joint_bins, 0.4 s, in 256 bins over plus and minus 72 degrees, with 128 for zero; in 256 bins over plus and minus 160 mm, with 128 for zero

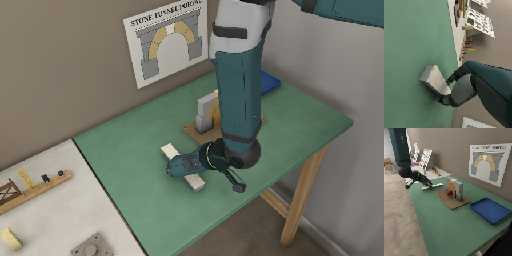R joints 13 76 110 -61 -57, 553 -136 20, 33 -60 -73, 88 48 1, 17, tips 14 23 125, 15 67 125, 7 43 68. Torso joints 869. Base. Camera 360 356 655, 22 -69 -69, -97 -25 -5

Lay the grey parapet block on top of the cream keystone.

131 119 123 163 173 5 128 128 128 128 128 128 128 128 126 128 128 128 128
